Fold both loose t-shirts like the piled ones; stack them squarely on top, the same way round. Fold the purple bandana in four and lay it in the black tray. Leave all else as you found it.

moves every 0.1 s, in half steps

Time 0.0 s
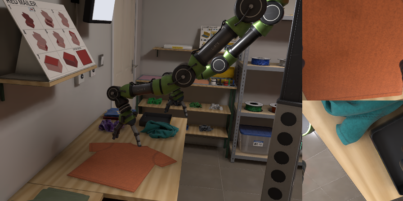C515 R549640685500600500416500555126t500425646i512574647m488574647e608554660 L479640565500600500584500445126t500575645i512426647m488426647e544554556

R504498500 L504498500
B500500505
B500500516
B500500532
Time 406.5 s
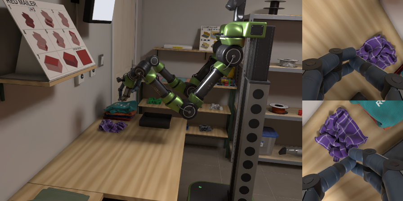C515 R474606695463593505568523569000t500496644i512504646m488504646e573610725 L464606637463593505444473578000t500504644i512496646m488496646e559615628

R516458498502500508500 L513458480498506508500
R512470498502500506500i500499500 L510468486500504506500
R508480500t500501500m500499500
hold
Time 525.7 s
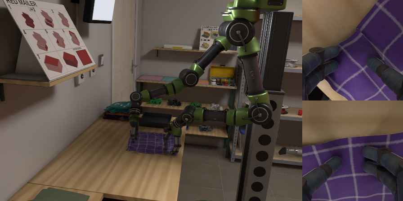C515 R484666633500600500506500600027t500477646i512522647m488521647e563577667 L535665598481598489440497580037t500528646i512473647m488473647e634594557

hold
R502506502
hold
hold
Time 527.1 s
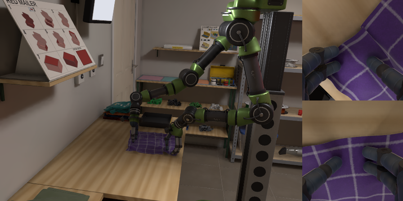C515 R484666633500600500506500600028t500477645i512521646m488522646e563577667 L537666597481598489440497580036t500528646i512473647m488477646e636593557

L522504489
Ri500501501 L520504491m500495501
L520506491m500494502
R504504500 L518506492m500493502
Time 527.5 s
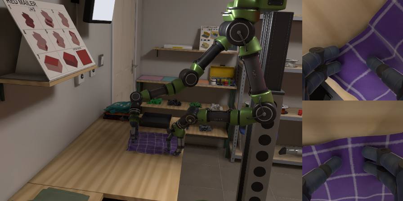C515 R484666633500600500506500600027t500477645i512521647m488521647e563577667 L539666596481597489440497580035t500528646i512473647m488478645e638592556

Ri500502500 L516506492m500492502
Lm500490503
Rm500502500
Rt500501500 Lm500488503
Lm500487503
hold
Ri500501501 Lm500486503
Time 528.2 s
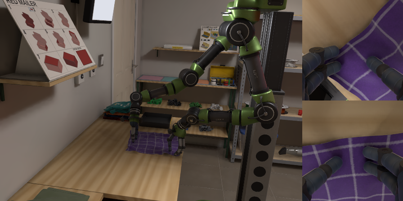C515 R484666633500600500506500600028t500477645i512522646m488522646e563577667 L540666595481598489440497580036t500528646i512473647m488476645e640591556

Rm500501501 Lm500486504
L506502498t500499500i500501500m500495502
L504494498500502498500t500493498i500505499m500502500
L502484500502504498500t500485495i500511497m500509498
Rt500499501 L500468504502506496500t500479492i500517495m500515496
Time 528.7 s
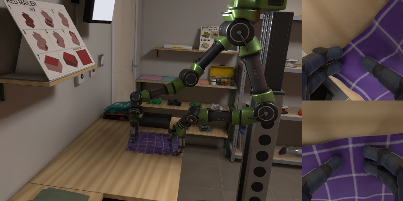C515 R484666633500600500506500600027t500477645i512522647m488522647e563577667 L541665595482598490441498581020t500517642i512481645m488481645e640591556

L500456510502512494500t500483494i500514496m500515496
Rt500499500 L502452518502520490500t500509504i500495502m500494502
R504504502t500499500 L505456528502526488500t500515507i500490504
L509466540500532488500
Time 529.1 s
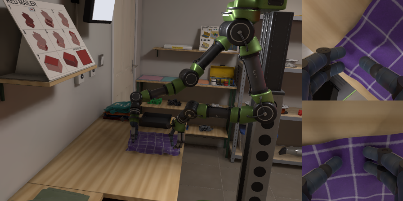C515 R484666633500600500506500600028t500477646i512522647m488522647e563577667 L541658598486599492449499586022t500520645i512481646m488481646e639592557

L513474550500534488500
L516482556500536490500m500499501
L516486560500538490500
L516492560500538490500i500499500
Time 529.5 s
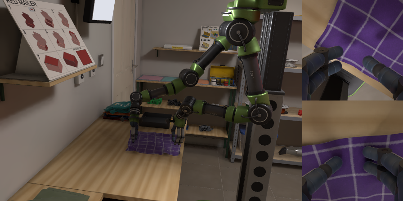C515 R484666633500600500506500600028t500477646i512522647m488522647e563577667 L543655607490599494467502595027t500523646i512479646m488478647e634594557

Rm500501500 L514496560502538490500
L512498558502538490500
L510502558502538490500
L510504558502536490500
